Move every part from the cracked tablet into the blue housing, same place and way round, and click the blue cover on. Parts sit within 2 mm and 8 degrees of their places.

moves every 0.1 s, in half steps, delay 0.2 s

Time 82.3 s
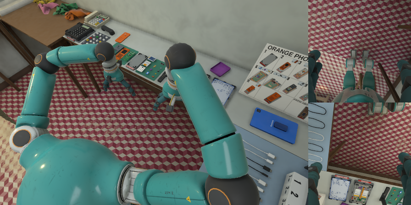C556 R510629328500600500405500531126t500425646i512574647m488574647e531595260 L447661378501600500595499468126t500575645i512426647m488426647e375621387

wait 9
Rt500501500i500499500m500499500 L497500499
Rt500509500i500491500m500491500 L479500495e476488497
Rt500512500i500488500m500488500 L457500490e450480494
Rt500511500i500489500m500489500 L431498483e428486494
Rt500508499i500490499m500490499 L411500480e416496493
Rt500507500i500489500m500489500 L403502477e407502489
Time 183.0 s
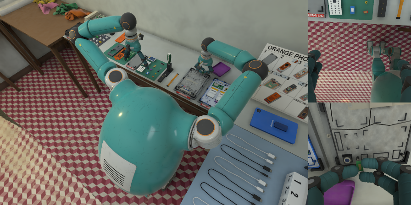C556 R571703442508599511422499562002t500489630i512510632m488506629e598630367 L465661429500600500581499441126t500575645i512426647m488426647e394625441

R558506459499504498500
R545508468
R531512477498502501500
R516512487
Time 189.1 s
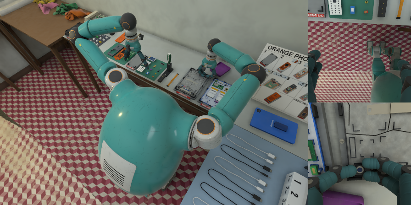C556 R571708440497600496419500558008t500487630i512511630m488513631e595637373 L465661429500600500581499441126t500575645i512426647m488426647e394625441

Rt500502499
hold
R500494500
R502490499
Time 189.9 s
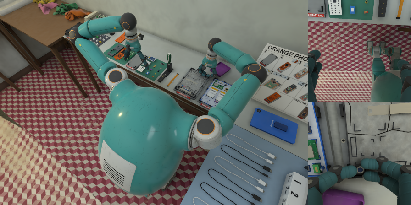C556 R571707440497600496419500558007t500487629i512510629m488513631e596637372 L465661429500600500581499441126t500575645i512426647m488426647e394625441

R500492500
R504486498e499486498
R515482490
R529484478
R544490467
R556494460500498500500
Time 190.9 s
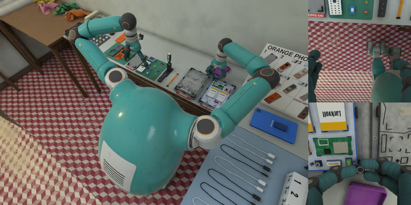C556 R585703429497600496418500558007t500487629i512510629m488513631e606633358 L465661429500600500581499441126t500575645i512426647m488426647e394625441

R564502454
R556504460
R543508469
R529514478
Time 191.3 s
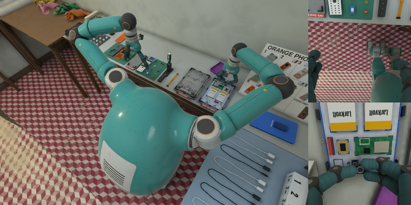C556 R600703419496600496418499557007t500487630i512510629m488513631e612633347 L465661429500600500581499441126t500575645i512426647m488426647e394625441

R517514489
R505512497
hold
hold
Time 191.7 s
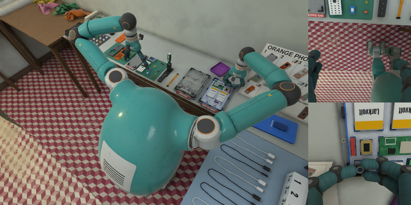C556 R605706415497600496418500557007t500487630i512510629m488513631e614634344 L465661429500600500581499441126t500575645i512426647m488426647e394625441

R500500500
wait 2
R500504500502500499500
R500508500
R500508500
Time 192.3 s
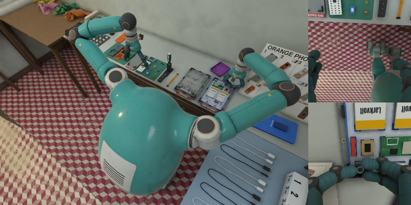C556 R605707415497600496418500557007t500487630i512510629m488513631e614635344 L465661429500600500581499441126t500575645i512426647m488426647e394625441

R500508500
hold
hold
hold
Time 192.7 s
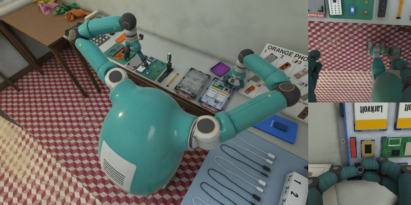C556 R605708415497600496418500557007t500487630i512510629m488513631e614635344 L465661429500600500581499441126t500575645i512426647m488426647e394625441

Rt500501500m500498499
Rt500500499m500499500
Rt500498500i500502500m500502500
Rt500497500i500503500m500503500
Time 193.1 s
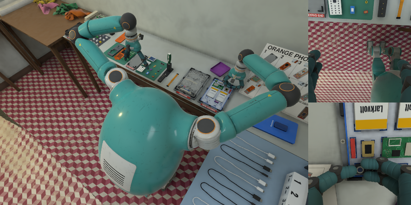C556 R605708415497600496418500557007t500487630i512510629m488513631e614635344 L465661429500600500581499441126t500575645i512426647m488426647e394625441

Ri500504500m500502500
Ri500503501
R500498500m500499500
R500494500
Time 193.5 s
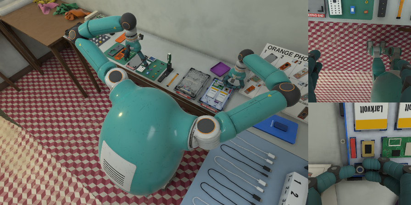C556 R605708415497600496418500557013t500484630i512513630m488515631e614635344 L465661429500600500581499441126t500575645i512426647m488426647e394625441

R500492500
R500490500
R500492500i500501500
R500496500
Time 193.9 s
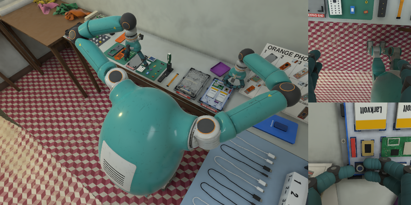C556 R605706415497600496418500557013t500484630i512514630m488514631e614635344 L465661429500600500581499441126t500575645i512426647m488426647e394625441

hold
hold
R493492499500504500500t500502499i500499500m500499499
R481486498500512500500t500505498i500497499m500496498
R462484497499524498500t500502499i500499500m500498499
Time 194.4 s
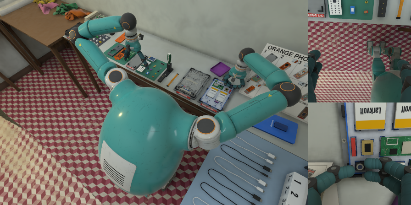C556 R605705415497600496418500558013t500484630i512514630m488514631e614634344 L465661429500600500581499441126t500575645i512426647m488426647e394625441

R446488496499534498500t500500501m500500501e493478504
R428494496502546499500m500501501
R415498496502556499500t500499501
R410500494499560498500
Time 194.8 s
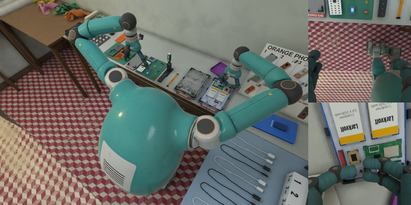C556 R593703414497600498435500576010t500486629i512513630m488513631e613630345 L465661429500600500581499441126t500575645i512426647m488426647e394625441

R410500494500560500500
R411500496502560499500e479478529
R411500496502560499500e474476533
R410498494500560500500e472478537
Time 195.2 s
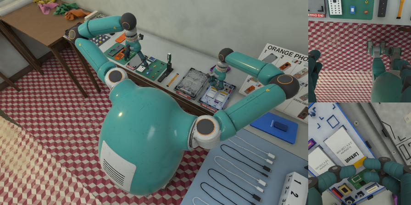C556 R574703413498600499475501597010t500486630i512513630m488513631e609627350 L465661429500600500581500441126t500575645i512426647m488426647e394625441

R410500494500560500500
R411500496500560500500
R412502495500560500500
R419502494502556499500e456480542
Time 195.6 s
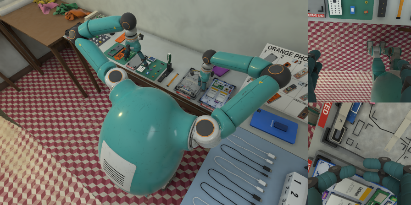C556 R554703412499600500519501598010t500486630i512513630m488513631e602623359 L465661429500600500581500441126t500575645i512426647m488426647e394625441

R428504494502548499500e455478539
R445508497500536500500
R463512498500526500500
R479512499500516500500
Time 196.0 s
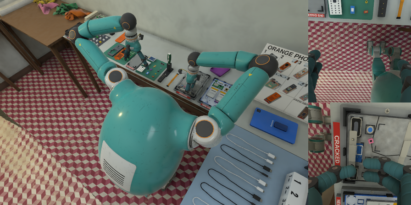C556 R538704411500600500552500585010t500486630i512513630m488513631e593619368 L465661429500600500581499441126t500575645i512426647m488426647e394625441

R490508498500508500500
R497504499
R500502500
hold
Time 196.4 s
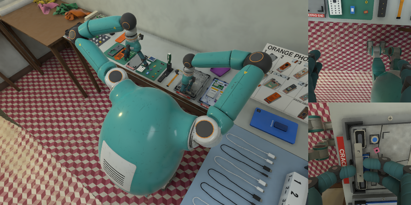C556 R535706411500600500559500581010t500486630i512513630m488513631e591619370 L465661429500600500581499441126t500575645i512426647m488426647e394625441

hold
R501504502
R501508502499498503500
R500510500
R500508500
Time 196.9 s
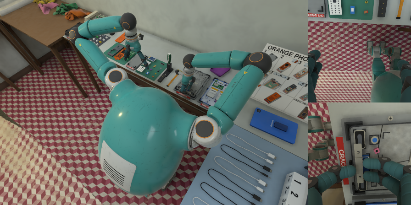C556 R535707411499600500558500581010t500486630i512513630m488513631e591620370 L465661429500600500581499441126t500575645i512426647m488426647e394625441

hold
R500502500
hold
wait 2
Rt500505500i500496500m500495500
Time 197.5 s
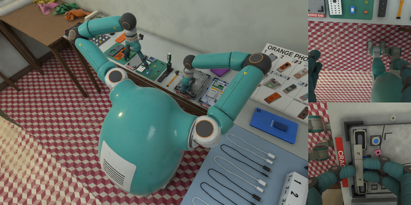C556 R535708411499600500558501581010t500486630i512513630m488513631e591621370 L465661429500600500581499441126t500575645i512426647m488426647e394625441

hold
Rt500505500i500495500m500495500
Rt500500499i500500499m500499499
Rt500502497i500498498m500497498
Rt500503497
R500498500t500504497i500497499m500497498
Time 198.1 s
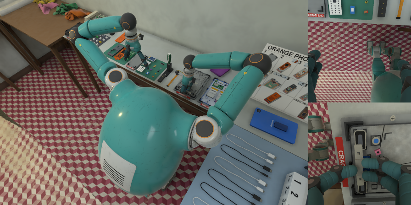C556 R535708411499600500558501581006t500488630i512511630m488511631e591621370 L465661429500600500581499441126t500575645i512426647m488426647e394625441

R500494500
R501488502
R503484501
R511482508
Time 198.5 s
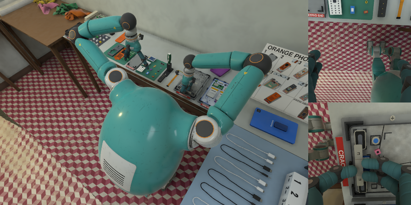C556 R535707411499600500558501581006t500488630i512511631m488511631e591620370 L465661429500600500581499441126t500575645i512426647m488426647e394625441

R525482519
R540488531
R554498540
R551506539e511510495
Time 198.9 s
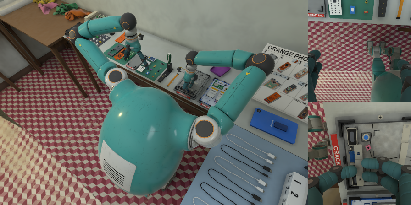C556 R541703415499600500558501581006t500488630i512511631m488511631e593620368 L465661429500600500581499441126t500575645i512426647m488426647e394625441

R540512529
R522514518501500497500
R510514506
R501510502
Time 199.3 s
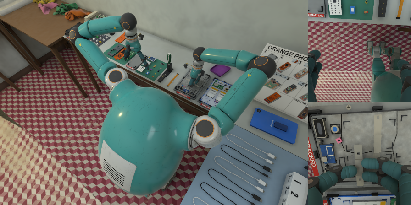C556 R549705421499600500558501581006t500488630i512511631m488511631e595623367 L465661429500600500581499441126t500575645i512426647m488426647e394625441

hold
R500502500
hold
hold
R500506500
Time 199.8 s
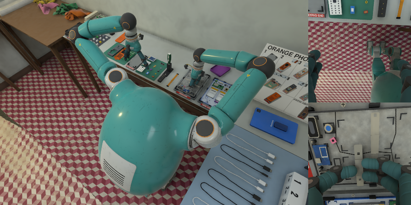C556 R549707422500600500558500581006t500488630i512511631m488511631e595623368 L465661429500600500581499441126t500575645i512426647m488426647e394625441

R500512500503500501500
R499516498
R499512498
R500506500
hold
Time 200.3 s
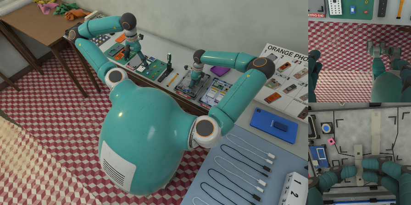C556 R549709421499600501558499581006t500488630i512511631m488511631e596625368 L465661429500600500581499441126t500575645i512426647m488426647e394625441

hold
R500502500t500502499i500498499m500498499
Rt500500501i500499500m500499500
Rt500498500i500502500m500502500
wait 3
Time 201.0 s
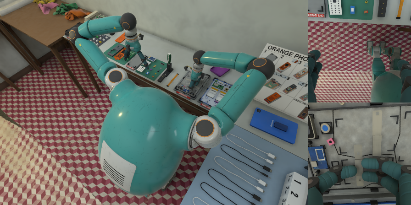C556 R549710421499600501558499581008t500487630i512511631m488511631e596625368 L465661429500600500581499441126t500575645i512426647m488426647e394625441

R500498500
R500494500t500499500
R500488500
R500484500
R500486500
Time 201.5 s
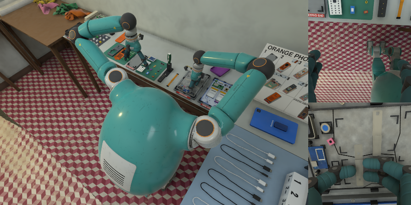C556 R549709421499600501558499581010t500486629i512513631m488513631e596624368 L465661429500600500581499441126t500575645i512426647m488426647e394625441

hold
Rt500501500
R500500500
hold
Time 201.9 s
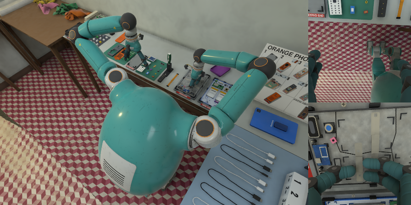C556 R549706421499600501558499581010t500486629i512513631m488513631e596624367 L465661429500600500581499441126t500575645i512426647m488426647e394625441

R496496500500498500500t500501499i500499499m500499499
R491488500501494502500t500505497i500496498m500496498
R479484499501484506500t500502499i500498499m500498499
R465486498503474510500t500506497i500495498m500495498
R455494496506468512500t500499502i500501501m500501501
R449500497507464514500t500498502e498508505
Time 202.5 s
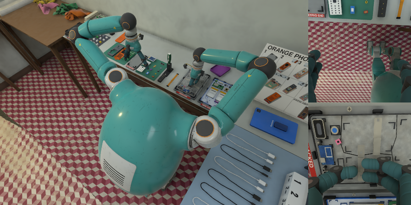C556 R546704421496600502551500586004t500489628i512510629m488510629e596624367 L465661429500600500581499441126t500575645i512426647m488426647e394625441

R453506497505466513500
R463510498504472512500
R477512498502482508500
R488512499502492504500
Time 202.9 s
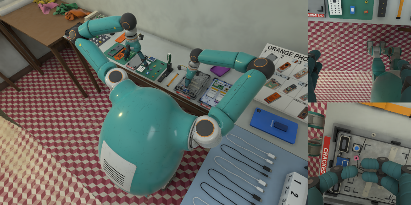C556 R536704421486599504528500596006t500488629i512511630m488511630e596626369 L465661429500600500581499441126t500575645i512426647m488426647e394625441

R496508500
R499504498500498500500
hold
hold
